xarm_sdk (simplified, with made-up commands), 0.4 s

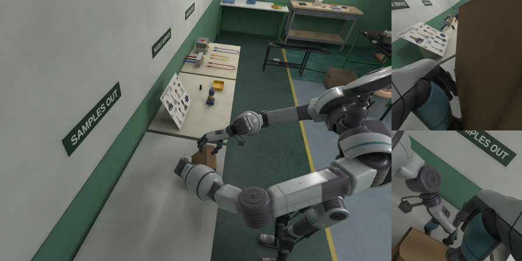R 665 9 237, 25 4 -97, 96 13 26, 48, tips 21 24 153, 30 92 155, 6 92 154. L 779 22 48, 4 -17 -99, -24 96 -17, 50, tips 21 -23 153, 29 -93 155, 6 -93 154. Base. Camera 603 927 1166, 11 -75 -65, -98 -19 6
right.set_servo_cartesian([665.0, 9.4, 236.7, 165.2, -0.1, 97.8])
right.set_gripper_position(345)
right.move_thumb(21.3, 23.6, 153.1)
right.move_index(30.3, 92.3, 154.9)
right.move_middle(5.7, 92.2, 154.5)
left.set_servo_cartesian([778.6, 21.7, 47.7, -170.1, 0.1, -166.2])
left.set_gripper_position(358)
left.move_thumb(21.3, -22.7, 153.2)
left.move_index(29.4, -93.3, 154.5)
left.move_middle(6.0, -93.0, 154.3)
base.move(0.0, 0.0, 0.0)

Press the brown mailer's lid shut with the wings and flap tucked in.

right.set_servo_cartesian([661.2, 6.0, 203.3, 172.2, -0.1, 99.5])
right.set_gripper_position(343)
right.move_thumb(21.4, 23.5, 153.1)
left.set_servo_cartesian([778.5, 21.4, 47.8, -170.1, 0.1, -166.2])
left.move_thumb(21.6, -23.2, 153.2)
left.move_middle(5.8, -92.6, 154.3)
base.move(0.0, -0.1, 0.0)
